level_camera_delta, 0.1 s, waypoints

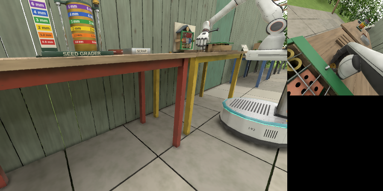R 652 -16 1396, 0 100 0, -60 1 -80, 20, tips 21 46 177, 34 88 178, 9 86 178, -14 57 94, -30 55 84. Base. Camera 807, -1 33 94, 100 2 0

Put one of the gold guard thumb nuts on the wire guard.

R501480500499501500482t502523493i498490497m499489496r500500493l501502494 B500500500
